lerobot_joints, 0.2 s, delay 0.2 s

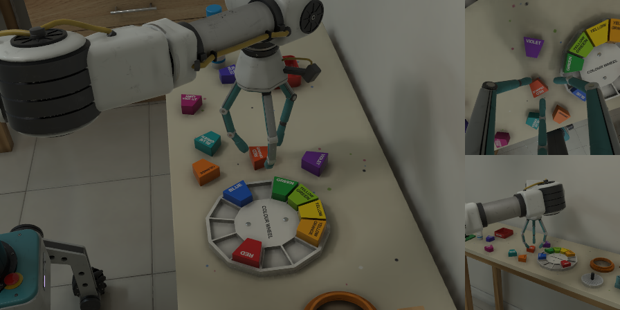R joints 112 45 -109 78 -80 82 2, 649 -242 820, 0 0 -100, -87 -49 0, 55, tips 0 -34 200, 29 17 200, -29 17 200. Torso joints 219. Camera 459 -1030 1513, 13 75 -65, 97 -22 -6
{"j1.pos": 112.4, "j2.pos": 44.6, "j3.pos": -109.4, "j4.pos": 78.3, "j5.pos": -79.5, "j6.pos": 81.7, "j7.pos": 2.0, "grip.pos": 31, "thumb_x.pos": 0.0, "thumb_y.pos": -33.6, "thumb_z.pos": 199.8, "index_x.pos": 29.5, "index_y.pos": 17.3, "index_z.pos": 199.9, "middle_x.pos": -28.9, "middle_y.pos": 16.7, "middle_z.pos": 199.6, "t1.pos": 219.4}

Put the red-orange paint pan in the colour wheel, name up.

{"j1.pos": 111.2, "j2.pos": 44.5, "j3.pos": -109.6, "j4.pos": 78.2, "j5.pos": -80.1, "j6.pos": 80.4, "j7.pos": 2.0, "grip.pos": 31, "thumb_x.pos": 0.0, "thumb_y.pos": -33.6, "thumb_z.pos": 199.8, "index_x.pos": 29.9, "index_y.pos": 17.2, "index_z.pos": 199.9, "middle_x.pos": -29.2, "middle_y.pos": 17.0, "middle_z.pos": 199.7, "t1.pos": 219.3}
